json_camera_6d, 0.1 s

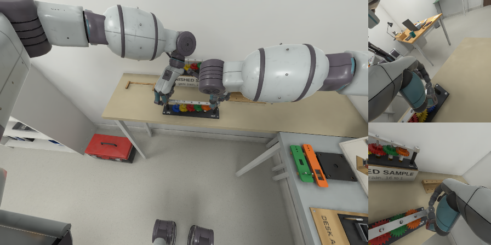R 159 -90 648, -1 54 84, 78 -53 35, 8, tips 19 37 133, 28 75 136, 9 56 78. L -82 -105 659, 1 53 85, 51 -73 45, 8, tips 29 -37 133, 28 -76 135, 9 -56 79. Base. Camera 576, 0 -54 -84
{"right": {"position": [0.159, -0.090, 0.648], "rotation": [-0.632, -0.656, 0.414, 0.775, -0.528, 0.347], "gripper": 0.008, "thumb": [0.019, 0.037, 0.133], "index": [0.028, 0.075, 0.136], "middle": [0.009, 0.056, 0.078]}, "left": {"position": [-0.082, -0.105, 0.659], "rotation": [-0.863, -0.424, 0.275, 0.505, -0.733, 0.455], "gripper": 0.008, "thumb": [0.029, -0.037, 0.133], "index": [0.028, -0.076, 0.135], "middle": [0.009, -0.056, 0.079]}, "base": [0.000, 0.000, 0.000]}

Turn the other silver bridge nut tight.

{"right": {"position": [0.160, -0.088, 0.649], "rotation": [-0.627, -0.657, 0.418, 0.779, -0.524, 0.345], "gripper": 0.009, "thumb": [0.019, 0.036, 0.133], "index": [0.028, 0.076, 0.136], "middle": [0.009, 0.056, 0.078]}, "left": {"position": [-0.082, -0.104, 0.660], "rotation": [-0.860, -0.429, 0.277, 0.511, -0.729, 0.456], "gripper": 0.010, "thumb": [0.029, -0.036, 0.133], "index": [0.028, -0.077, 0.135], "middle": [0.009, -0.056, 0.079]}, "base": [0.000, 0.000, 0.000]}
